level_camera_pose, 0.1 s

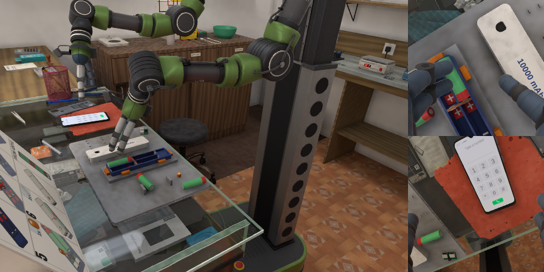R -382 354 964, -2 100 -2, -17 2 99, 126, tips 0 -75 146, 12 74 147, -12 74 147. L -211 417 715, -39 91 -14, -1 14 99, 50, tips 0 34 145, 12 -33 146, -12 -33 146. Base. Camera 488, 2 47 88, 100 -5 0
R405588491498600498483502599126t500500500i500500500m500500500 L447604429461591486499514599050t500500500i500500500m500500500 B500500500

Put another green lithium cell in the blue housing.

R404589491 L446604434448584485540540583050
